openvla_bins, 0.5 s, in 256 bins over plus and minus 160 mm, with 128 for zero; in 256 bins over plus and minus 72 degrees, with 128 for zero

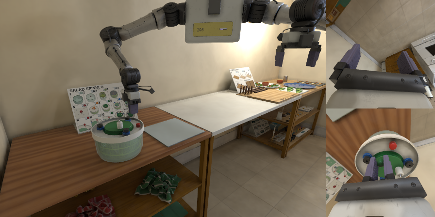R -151 10 884, 2 95 32, 45 28 -85, 17. L 477 -165 632, 1 95 32, 98 4 -17, 94. Base. Camera 498, -1 -95 -32

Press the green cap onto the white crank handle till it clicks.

94 129 66 128 128 128 0 128 128 128 128 128 128 255 128 128 128
